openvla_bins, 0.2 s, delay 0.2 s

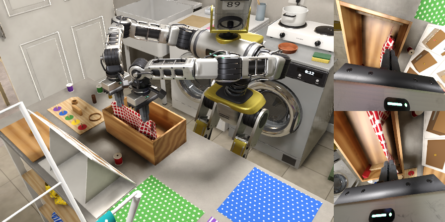R -190 -32 1204, 5 80 60, -70 45 -56, 2. L -83 26 1117, 4 80 60, -69 46 -56, 2. Base. Camera 852, -5 -80 -59

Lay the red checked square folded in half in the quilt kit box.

131 135 136 128 128 128 7 131 135 136 128 128 128 7 128 128 128
